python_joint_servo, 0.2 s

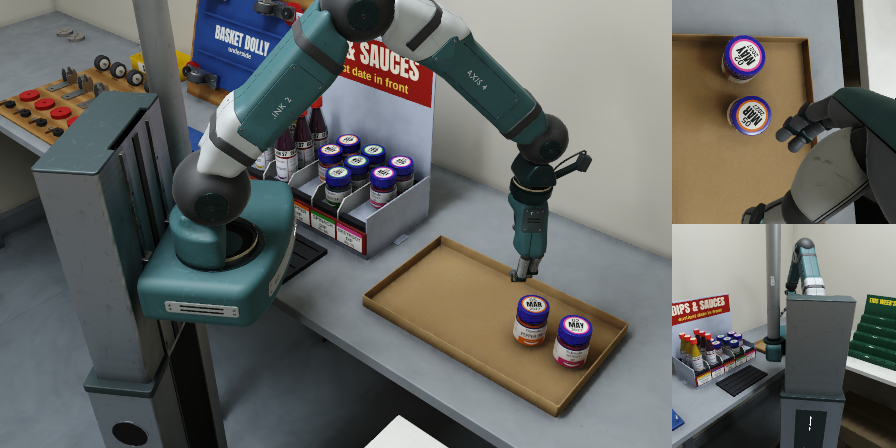R joints -15 34 101 49 97, 535 162 186, -14 58 -80, 7 -80 -59, 68, tips 15 5 124, 24 88 126, 6 89 126. Torso joints 742. Base. Camera 390 -868 963, -14 80 -58, 99 15 -3
arm.servo_j([-0.266, 0.594, 1.762, 0.855, 1.696])
arm.gripper.move(0.068)
arm.move_thumb(0.015, 0.005, 0.124)
arm.move_index(0.024, 0.088, 0.126)
arm.move_middle(0.006, 0.089, 0.126)
torso.move(0.742)
base.move(0.000, 0.000, 0.000)

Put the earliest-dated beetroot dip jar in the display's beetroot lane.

arm.servo_j([-0.172, 0.701, 1.606, 0.867, 1.523])
arm.gripper.move(0.069)
arm.move_thumb(0.015, 0.005, 0.125)
arm.move_index(0.024, 0.089, 0.125)
arm.move_middle(0.006, 0.089, 0.125)
